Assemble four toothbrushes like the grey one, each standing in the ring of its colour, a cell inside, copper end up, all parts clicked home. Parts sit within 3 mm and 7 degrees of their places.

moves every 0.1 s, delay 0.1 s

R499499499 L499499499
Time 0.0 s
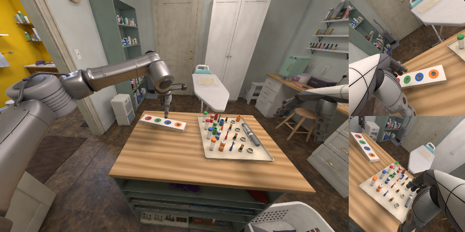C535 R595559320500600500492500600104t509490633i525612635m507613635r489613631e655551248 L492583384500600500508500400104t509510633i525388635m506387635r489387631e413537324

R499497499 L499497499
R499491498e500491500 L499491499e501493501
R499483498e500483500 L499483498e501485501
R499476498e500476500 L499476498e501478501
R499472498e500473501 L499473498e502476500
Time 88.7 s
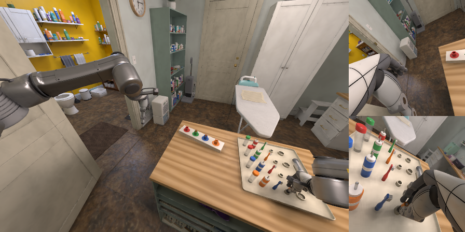C535 R643654316503600503568496574008t516538635i525561636m506563636r489543571e652534252 L466583373500600500508500400104t509510633i525388635m506387635r489387631e388536311

R500497499i500494499m500501499
R500489499t501506499i500498499m500497499
R499479499t501511497i499498498m500494499r500501498
R497467501t501511497r500500497
R493459504t501509497i499496498m500493497r500500497
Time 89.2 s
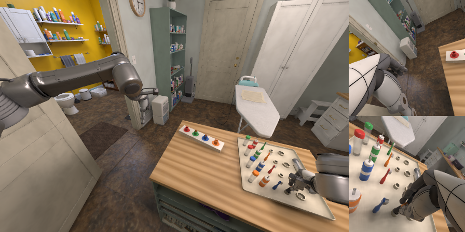C535 R643648317503600503568496574005t517539635i525558635m507563636r489544570e651530251 L466583373500600500508500400104t509510633i525388635m506387635r489387631e388536311

R485457511500498500500t501508498r500500497
R477459520500495500500t501509497m500492496r500500497
R469468528500494500500t501511497i499496499r500500497
R464477533500493501500t501512496m499492496r500500497
R462487536500493501500t501512497r500501497
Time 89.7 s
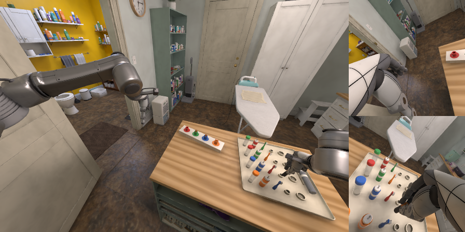C534 R632628327503600503563496578004t517539634i525557635m507562636r489544565e648520248 L466583373500600500508500400104t509510633i525388635m506387635r489387631e388536311

R461494537500494500500t501512496r500501497
R459499536500494500500t501512496
R459500536500493500500t501511496r500501498
R459501537501493500500t500511496
R459502537501494500500t500511497r500501499
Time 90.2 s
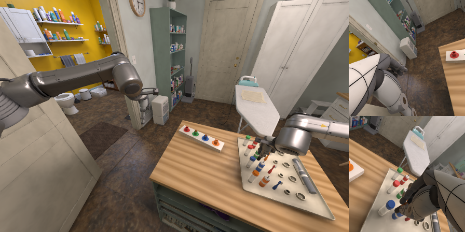C535 R609627349502600503552497586004t517539634i525557635m506562635r489545561e652548265 L466583373500600500508500400104t509510633i525388635m506387635r489387631e388536311

R459502536501494500500t500511497r499501499
R459502536501494500500t500511497
R459502537501494500500t500512497
R460502537501493500500t500512496m500492496
R460502537501493500500t500512496
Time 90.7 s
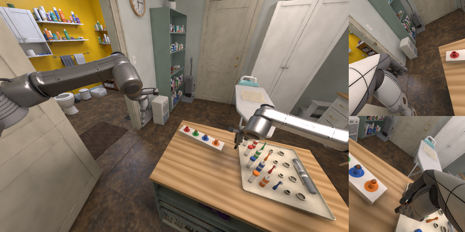C535 R590628368502600503543497590004t517539635i525557635m506562635r488546560e645565283 L466583372500600500508500400104t509510633i525388635m506387635r489387631e388536311

R460502536501494500500t500511496
R459502536501494500500t500511496m500491496
R459501536501494500500t500511496
R460501536501494500500t500511497i499497499
R460502536501494500500t500512497
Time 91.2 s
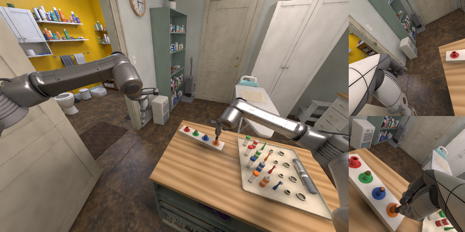C535 R569630388502600502532497595004t517539634i525556635m507562635r488546560e630576304 L466583372500600500508500400104t509510633i525388635m506387635r489387631e388536310

R460502537501494500500t500512497
R461502537502493501500t500512496
R461502536502493501500t499512496
R461501536502494500500t499512496
R461502537501494500500t499511496
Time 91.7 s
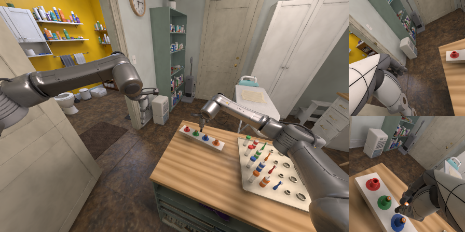C535 R547631408501600502520497598004t517539635i525557635m507562635r488546560e609579320 L466583372500600500508500400104t509510633i525388635m506387635r489387631e388536310

R462503536501494500500t499511496
R465505533502494501500t499512496
R471507528502495501500t499512496i500498499
R481511519502496500500t499512496
R490513510502497500500t499512496
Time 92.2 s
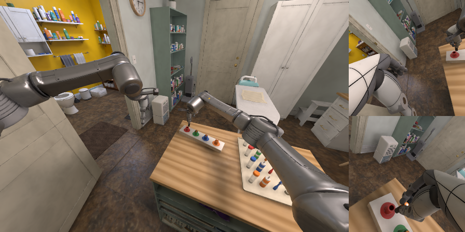C535 R528635427501600502509498600004t517539634i526557635m507562635r488546560e582579332 L466583372500600500508500400104t509510633i525388635m506387635r489387631e389536310

R498509503502498501500t499511496
Rt499511496
Rt499511497
Rt499511497
Rt499511497
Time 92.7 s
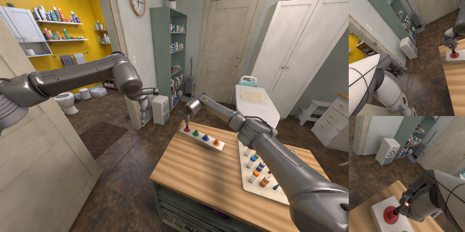C535 R527638428500600503507497600004t517539634i526557635m507562635r488546560e581580332 L466583372500600500508500400104t509510633i525388635m506387635r489387631e388536310

Rt499512497
R501499499t499512497
Rt499512497
Rt499511496m499490496
Rt499511496
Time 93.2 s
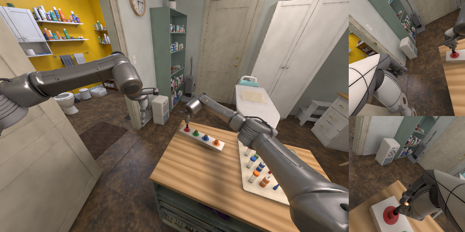C535 R528638428500600504507496600004t517539635i526557635m507562635r488546560e581580332 L466583372500600500508500400104t509510633i525388635m506387635r489387631e388536310

Rt499511496
Rt499511496
R501500498t499512496
R501501497t499512496
R501503497t499512496m500491495
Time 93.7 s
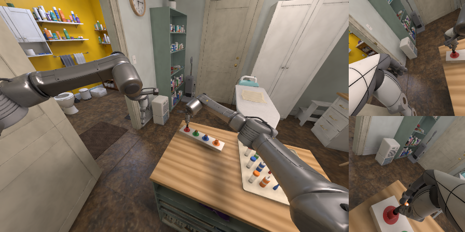C535 R528638428500600504507496600004t517539634i526557635m506562636r488546560e582581332 L466583372500600500508500400104t509510633i525388635m506387635r489387631e388536310

R500504498t499511496
R500505499t499511496
R500505499t498512497i499499500
R500504498t499512497
Rt499512497
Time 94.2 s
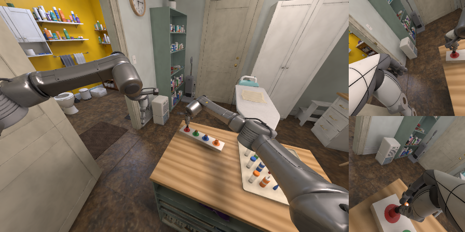C535 R528641428500600503507496600004t517539635i525557635m507562635r488546560e581582332 L466583372500600500508500400104t509510633i525388635m506387635r489387631e388536310

Rt498512496
Rt498511496
Rt498511496
Rt498511496
R500501499t498511496
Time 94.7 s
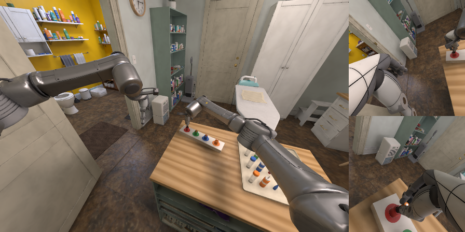C535 R528642428500600504507496600004t517539634i525557635m507562635r488546560e581582332 L466583372500600500508500400104t509510633i525388635m506387635r489387631e388536310

R499510499t498511496e491509499
R498518499t498511496
R498516498t498512496
R500509498t498512497m499490496
Rt498511497
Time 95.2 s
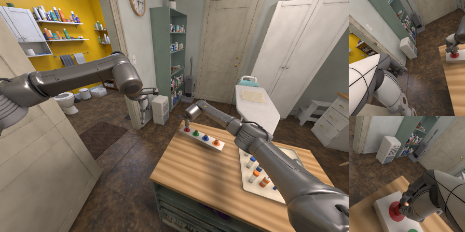C535 R527648428500600503507497600004t517539634i525557635m507562635r488546560e579585331 L466583372500600500508500400104t509510633i525388635m506387635r489387631e389536310

Rt498511496
Rt498512496
Rt498512496
R500499499t498512496
Rt498509498m500493497
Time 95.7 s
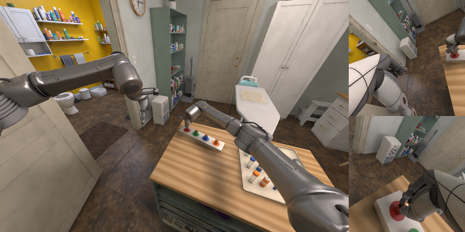C535 R527648428500600504507496600004t517539634i525557635m506561635r488546560e579586331 L466583372500600500508500400104t509510633i525388635m506387635r489387631e389536310

Rt499503499i500499500m500498499
R500498498t500499500i500501500m500501500
hold
R500499499i500502500m500501500
Rt500499500i500502500
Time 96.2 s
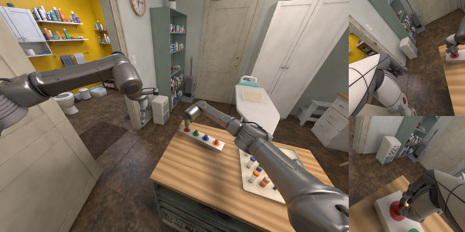C535 R527648428500600504507496600007t516537635i525558635m506563636r488546560e579586331 L466583372500600500508500400104t509510633i525388635m506387635r489387631e389536310

Rt500497500i500504500m500503500
R500498498t499493500i500510500m500507500r500499503
R501495498t499491499i500513500m500511499r500499506
R503485497t498490500i500514501m500511500
R507476495t499494500i500509500r501499506
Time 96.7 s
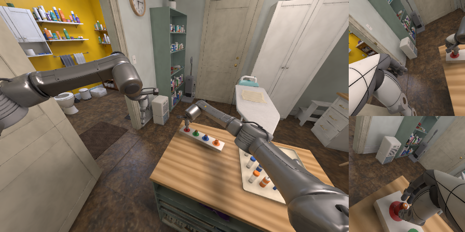C535 R527647427500600504507496600025t515530634i525569635m506571635r488545564e579585331 L466583372500600500508500400104t509510633i525388635m506387635r489387631e389536310

R522477487m501503500r501499505
R537484478500501500500r501499505
R547491473499502500500r500499503e547503481
R550495472499502500500
R550497472499502500500
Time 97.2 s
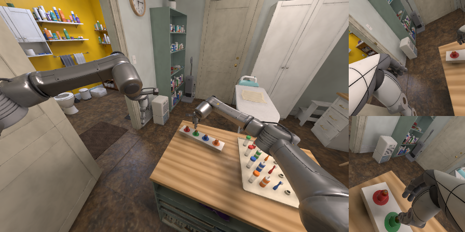C535 R543639418501600504508496600035t514525634i525576635m507576635r489544571e597583326 L466583372500600500508500400104t509510633i525388635m506387635r489387631e388536310

R549497472
R549497471498502500500
R549497472
R550497472499502500500
R550497472
